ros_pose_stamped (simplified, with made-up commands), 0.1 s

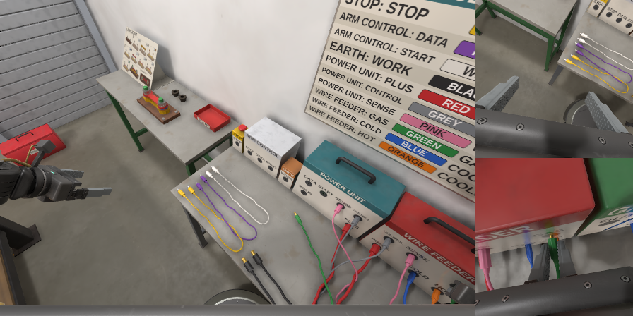R 184 -611 133, 35 -34 -87, -70 -71 0, 14. L 439 416 315, 51 -27 -82, -48 -88 0, 110. Base. Head 0 51. Camera 125 1 820, 62 0 -78, 0 -100 0
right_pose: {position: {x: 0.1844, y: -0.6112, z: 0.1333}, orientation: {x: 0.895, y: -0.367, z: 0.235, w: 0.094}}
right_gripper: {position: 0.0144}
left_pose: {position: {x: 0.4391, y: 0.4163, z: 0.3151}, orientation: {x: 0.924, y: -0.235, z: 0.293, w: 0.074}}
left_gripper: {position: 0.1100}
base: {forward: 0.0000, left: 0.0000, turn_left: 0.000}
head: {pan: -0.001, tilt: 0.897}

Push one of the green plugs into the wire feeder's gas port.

right_pose: {position: {x: 0.1933, y: -0.6204, z: 0.1343}, orientation: {x: 0.893, y: -0.368, z: 0.239, w: 0.097}}
right_gripper: {position: 0.0000}
left_pose: {position: {x: 0.4400, y: 0.4156, z: 0.3150}, orientation: {x: 0.924, y: -0.235, z: 0.292, w: 0.074}}
head: {pan: -0.001, tilt: 0.896}
